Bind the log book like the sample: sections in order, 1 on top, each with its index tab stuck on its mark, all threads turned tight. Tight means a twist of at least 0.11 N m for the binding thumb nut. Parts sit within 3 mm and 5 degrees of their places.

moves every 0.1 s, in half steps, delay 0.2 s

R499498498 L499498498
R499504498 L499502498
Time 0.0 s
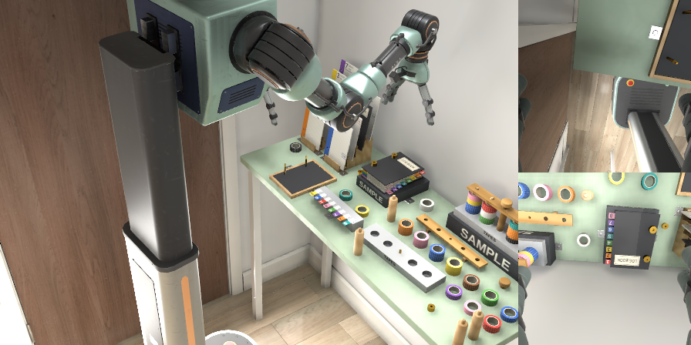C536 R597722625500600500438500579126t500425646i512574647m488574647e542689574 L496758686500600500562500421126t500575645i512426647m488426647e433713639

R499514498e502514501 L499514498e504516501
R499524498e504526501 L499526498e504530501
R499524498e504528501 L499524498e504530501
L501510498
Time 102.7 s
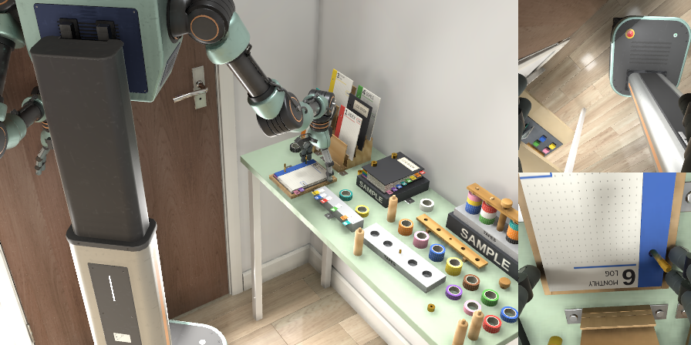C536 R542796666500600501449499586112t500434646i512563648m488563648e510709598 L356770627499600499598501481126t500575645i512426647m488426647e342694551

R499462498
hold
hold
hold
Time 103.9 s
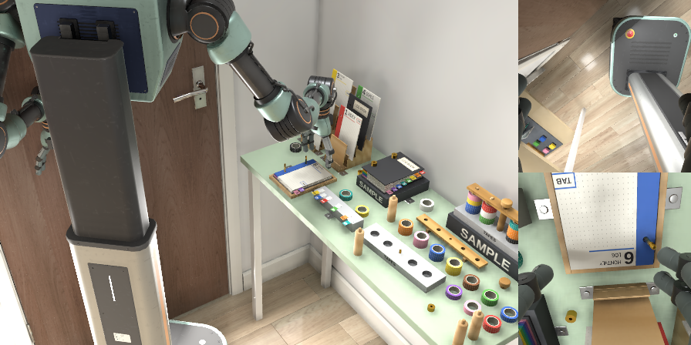C536 R542784663501600501451500587088t500446646i512551647m488550647e515707590 L356770627499600499598501481126t500575645i512426647m488426647e342694551

R498492470501508498500t500508497i500487486m500488487
R496492468502508499500t500509494i500488489m500489491
R497494466502508499500t500509491i500489494m500490496
R495496464501508498500t500511488i500490498m500490499
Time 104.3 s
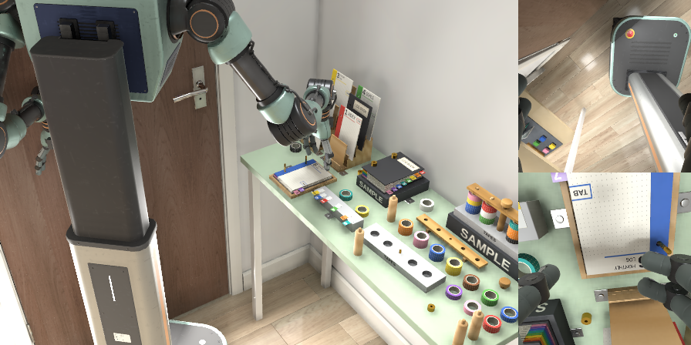C536 R542783658502600502455499589064t500453645i512535637m488533634e517705583 L356770626499600499598501481126t500575645i512426647m488426647e342694551

R497496464501508498500t500511489i500488499m500488500
R497496464501508498500t500509493i500489500m500490500
R497498464502508499500t500507497i500495500m500495500
R497500464502508499500t500506499i500495500m500497500
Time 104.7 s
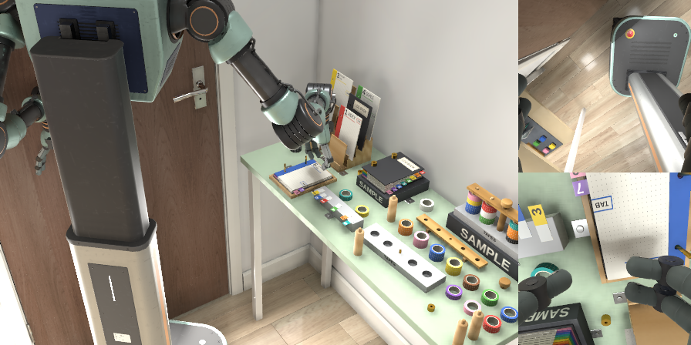C536 R541782651503600503460499592042t500465635i512525631m488523631e520702575 L356770626499600499598501481126t500575645i512426647m488426647e342694551

R497504466501510498500t500505500m500498500
R497504466501510498500t500508500
R497506466502508499500i500499500
R497506466502508499500t500506500
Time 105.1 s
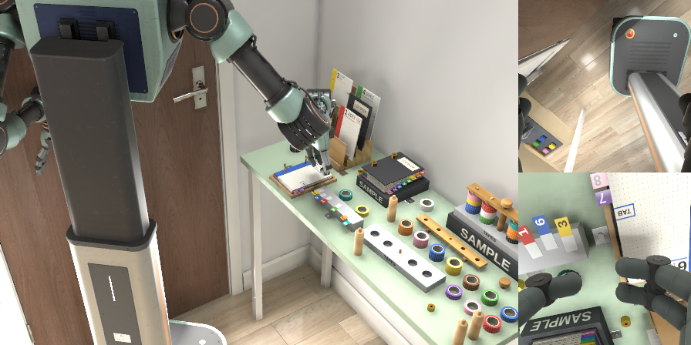C536 R541783643505600504467498594024t500474630i512516631m488516631e523697568 L356770626499600499598501481126t500575645i512426647m488426647e342694551

R497508466501508498500t500505500
R497508466501508498500t500501499i500499499m500499499
R497510466501508498500t500503498i500497499m500497499
R496510468501508498500t500502500i500501500m500501500
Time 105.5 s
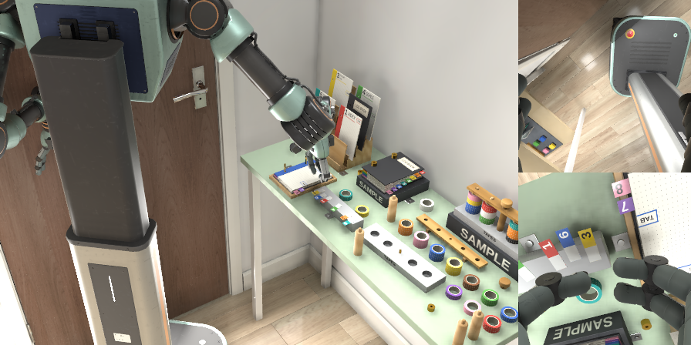C536 R541784636507600505473497596016t500481630i512515631m488515631e525693562 L356770626499600499598501481126t500575645i512426647m488426647e342694551

R497510472502506499500i500501500m500501500
R498512477502506499500
R496514482
R497516489
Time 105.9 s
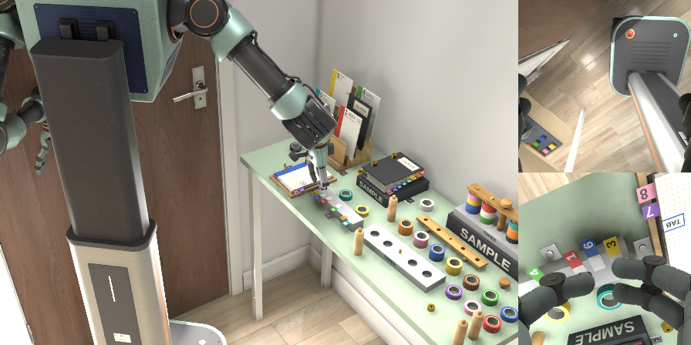C536 R540787629508600505478497597013t500484629i512514630m488514630e525690557 L356770626499600499598501481126t500575645i512426647m488426647e342694551

R497516495500502500500
R499516498
R500514500
R498512501
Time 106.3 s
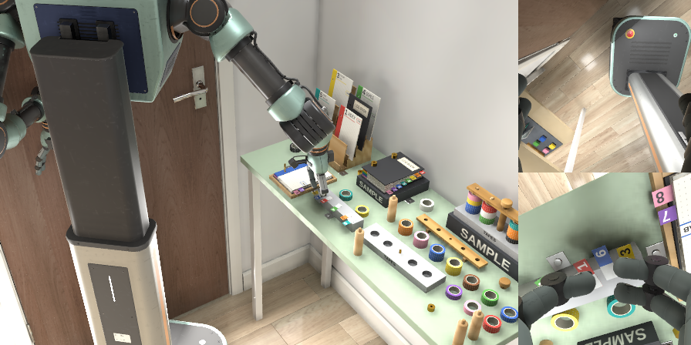C536 R540790626508599505480496598013t500484630i512515630m488515630e523691556 L356770626499600499598501481126t500575645i512426647m488426647e342694551

R498508499
R498504499
R500502500
hold
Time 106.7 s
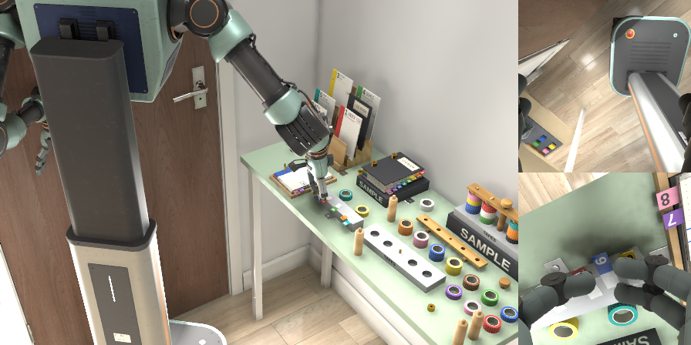C536 R540793626508599505481496598013t500484630i512515630m488515630e521694557 L356770626499600499598501481126t500575645i512426647m488426647e342694551

hold
hold
R498506499
R496514499
R496516499499500498500
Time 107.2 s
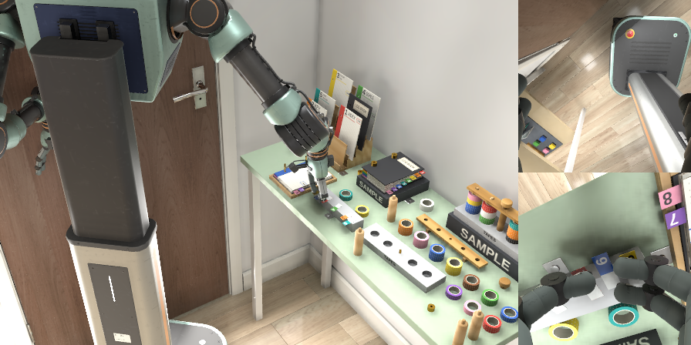C536 R540794626508599506481496598013t500484630i512515630m488515630e521694557 L356770626499600499598501481126t500575645i512426647m488426647e342694551

R498512501
R498508499
hold
Rm500500501
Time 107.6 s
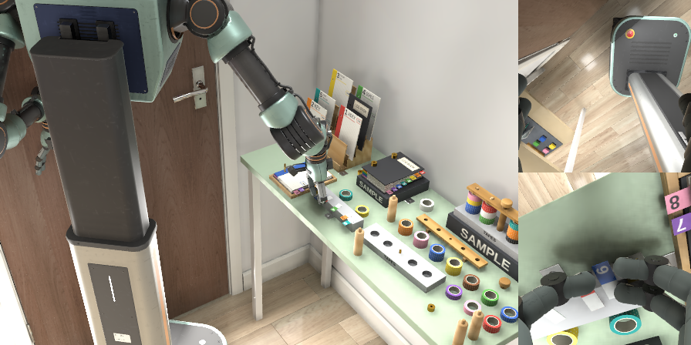C536 R540797626509599505481497598013t500484630i512515630m488515630e518697558 L356770626499600499598501481126t500575645i512426647m488426647e342694551

hold
Rt500504500i500496501m500497502
Rt500505500m500496501
Rt500505500i500495500m500496501
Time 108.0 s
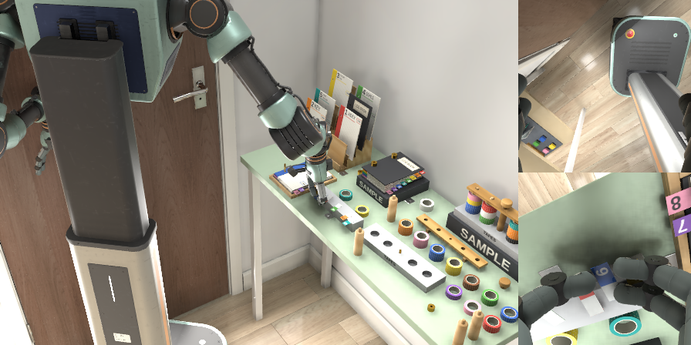C536 R540797626510599505480497598013t500484630i512515630m488514629e518697558 L356770626499600499598501481126t500575645i512426647m488426647e342694551

Rt500499500i500495500m500496501
Ri500499500m500496501
Rm500496501
Rm500496501
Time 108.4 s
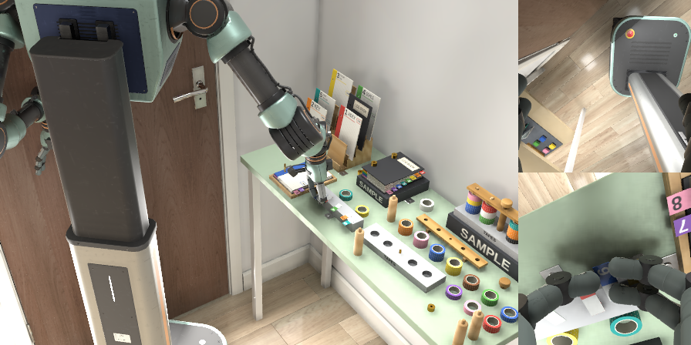C536 R540797626510599505480497598006t500488630i512511631m488510630e518697558 L356770626499600499598501481126t500575645i512426647m488426647e342694551

Rt500502499i500498499m500501500
Rt500504498i500496498m500500499
Rt500505498
R498498499m500499500
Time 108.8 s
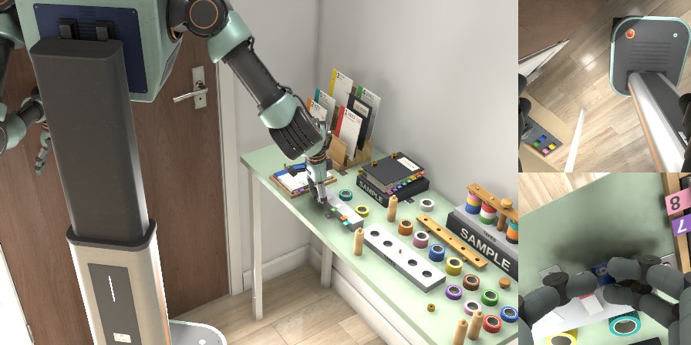C536 R540797626510599505480497598005t500486630i512510631m488506630e518697558 L356770626499600499598501481126t500575645i512426647m488426647e342694551

R500490500
R499480502500498500500
R496476507500484500500i500497499
R492480512500470500500
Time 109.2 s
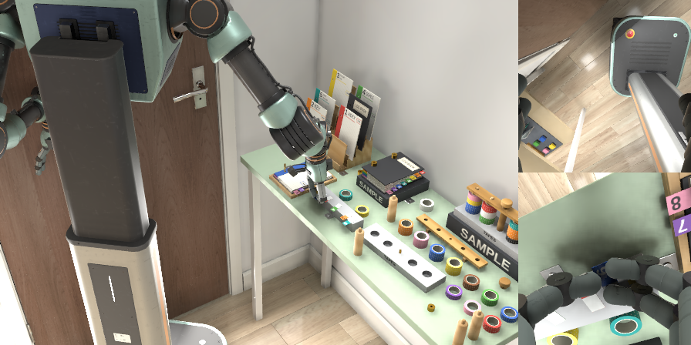C536 R540797626509599505481497598001t500489629i512509630m488506629e518697557 L356770626499600499598501481126t500575645i512426647m488426647e342694551

R490486520500454500500
R489492524500446500500i500496499m500499500
R487496525500442500500
R487498525500442500500t500503499
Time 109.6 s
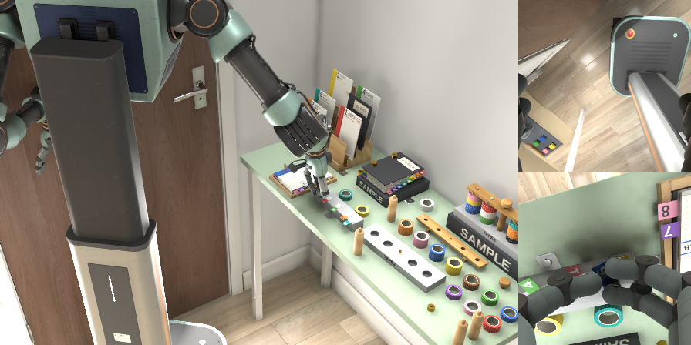C536 R539793628508599507462497592001t500489629i512508630m488505629e520695557 L356770626499600499598501481126t500575645i512426647m488426647e342694551

R489498526500442500500t500504498i500495498m500498500
R489498526500442500500
R487498524500442500500
R487496524500442500500
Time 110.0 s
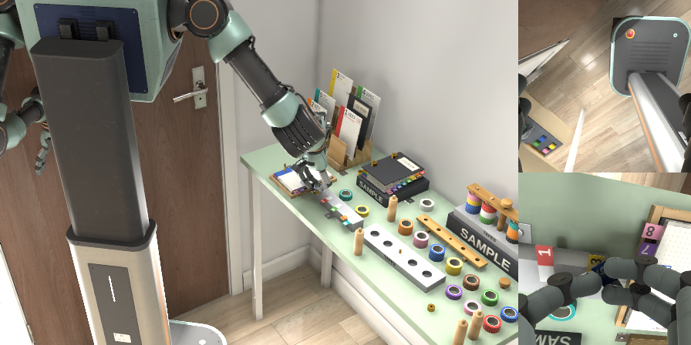C536 R537792634505599509426497568000t500489629i512508631m488504629e519697560 L356770626499600499598501481126t500575645i512426647m488426647e342694551

R489496526500442500500
R489496526500442500500
R487498524500444500500
R490502520498448499500
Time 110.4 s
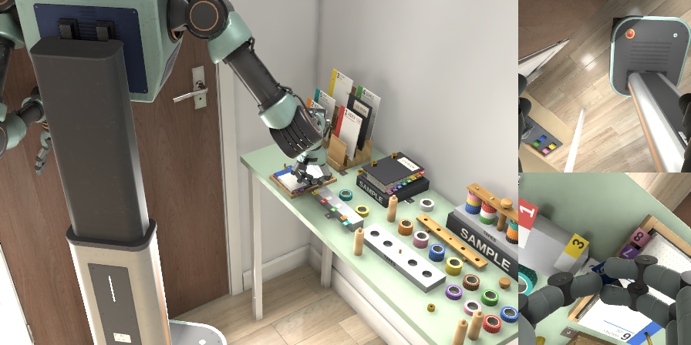C536 R534792639500599511405497532000t500489629i512508631m488503629e518700563 L356770626499600499598501481126t500575645i512426647m488426647e342694551

R494518515498466499500
R496530507500484500500
R498524501
hold
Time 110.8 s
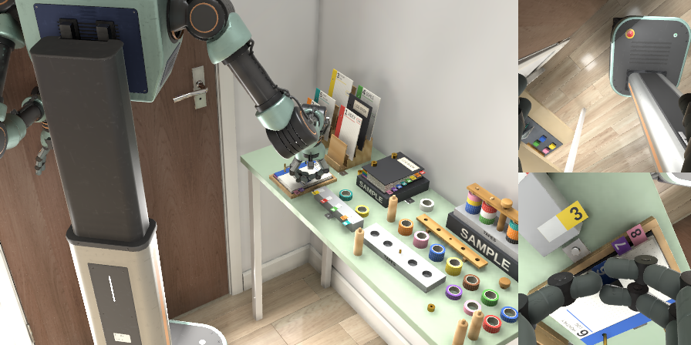C536 R532794643497600509400497497000t500489629i512508631m488503629e515703568 L356770626499600499598501481126t500575645i512426647m488426647e342694551

hold
hold
R500506500498500499500
R501512498496498499500
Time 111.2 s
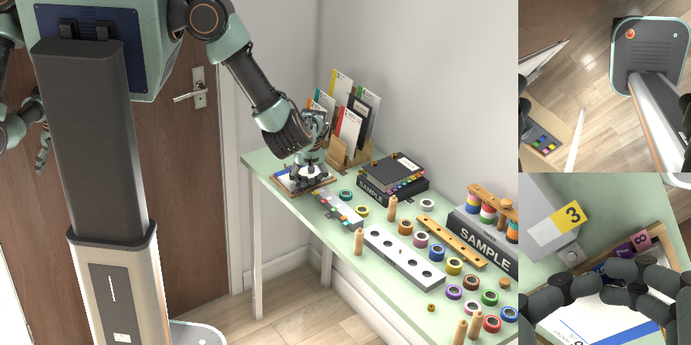C536 R532797644496599509400497495000t500489629i512508631m488503629e513705569 L356770626499600499598501481126t500575645i512426647m488426647e342694551

R498514499
R498512499
hold
hold
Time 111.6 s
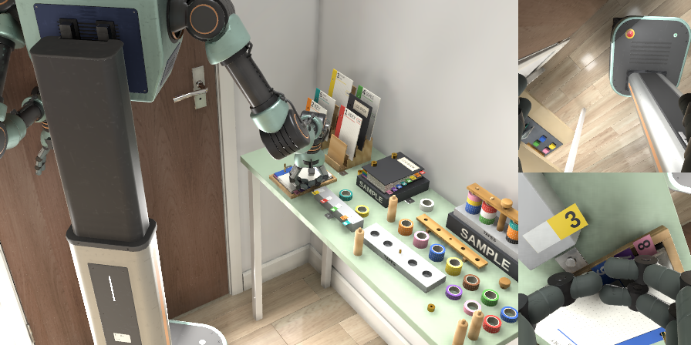C536 R532800643497600508400497494000t500489629i512508631m488503629e512706571 L356770626499600499598501481126t500575645i512426647m488426647e342694551

R500502500
hold
Rt500504498
Rt500500499i500500499m500505501
Rt500491501i500510500m500515502
Rt500485501i500515500m500520502
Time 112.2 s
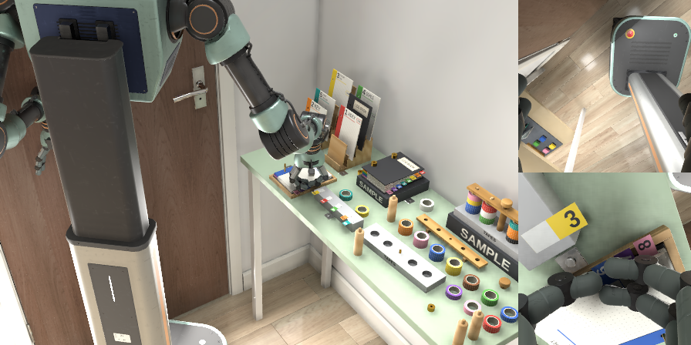C536 R532800643497600508400497494000t500489629i512508631m488503629e512707571 L356770626499600499598501481126t500575645i512426647m488426647e342694551

Rt500484502i500516500m500519502
Rt500490501i500513500m500518502
Ri500506500m500515502
Rt500499500m500512502
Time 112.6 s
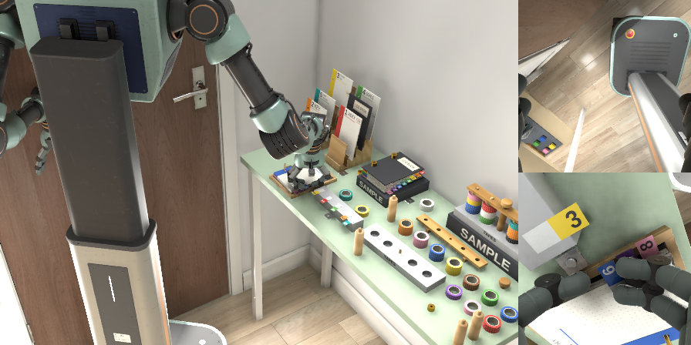C536 R533800643497600508400497494023t500478630i512519631m488517629e512707571 L356770626499600499598501481126t500575645i512426647m488426647e342694551

Rm500509502
Rt500501499m500505502
R498498499m500503502
R498488499m500501502
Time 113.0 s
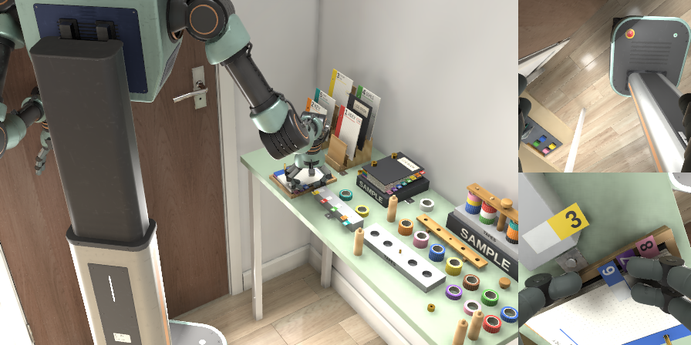C536 R533800643497600508400497494036t500473630i512525630m488529629e512707571 L356770626499600499598501481126t500575645i512426647m488426647e342694551

R498476499m500500502
R498468499m500496501
R498470499m500495500
R499480498
